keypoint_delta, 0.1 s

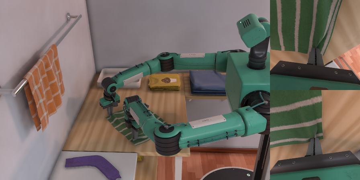R -204 997 1415, -9 99 14, -82 0 -57, 2. L -56 997 1193, 0 100 0, 57 0 -82, 2. Base. Camera 1807, -3 51 86, 100 6 0

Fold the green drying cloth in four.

R495505497497501498504501503 L495505496498501504503501496 B500500500
